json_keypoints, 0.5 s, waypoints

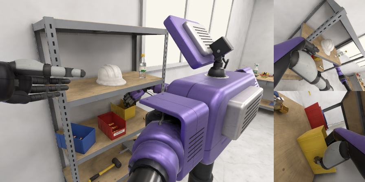R 928 -163 1018, 43 40 -81, -33 90 27, 0, tips 27 67 216, 37 93 218, 7 92 218, -22 90 213, -48 94 191. L 363 539 1572, -5 -98 -17, -97 1 25, 168, tips 26 19 216, 37 -183 218, 7 -183 219, -22 -184 213, -49 -181 180. Camera -217 701 1701, 71 -62 -33, -65 -76 1
{"right": {"points": [875.6, -210.8, 1114.7, 931.0, -171.9, 1015.1, 924.3, -153.9, 1020.4], "thumb": [27.0, 66.6, 216.1], "index": [36.6, 93.2, 218.3], "middle": [6.8, 92.0, 217.7], "ring": [-22.1, 90.4, 212.8], "little": [-47.9, 94.1, 191.3]}, "left": {"points": [368.6, 657.6, 1591.5, 271.7, 540.0, 1594.9, 453.8, 538.9, 1548.2], "thumb": [26.3, 18.6, 216.2], "index": [36.8, -182.5, 218.3], "middle": [7.0, -183.1, 219.2], "ring": [-21.9, -184.0, 212.8], "little": [-49.1, -180.9, 179.9]}}

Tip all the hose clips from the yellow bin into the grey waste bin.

{"right": {"points": [876.5, -211.6, 1129.5, 931.7, -171.2, 1030.4, 925.0, -153.2, 1036.0], "thumb": [28.1, 87.7, 209.3], "index": [35.2, 80.3, 213.4], "middle": [7.9, 88.0, 216.5], "ring": [-21.1, 86.6, 211.0], "little": [-47.9, 92.1, 190.3]}, "left": {"points": [369.4, 657.5, 1591.9, 271.8, 540.5, 1595.4, 453.7, 538.4, 1547.7], "thumb": [26.3, 18.5, 216.2], "index": [36.9, -182.4, 218.3], "middle": [7.0, -182.9, 219.3], "little": [-49.1, -180.8, 180.0]}}
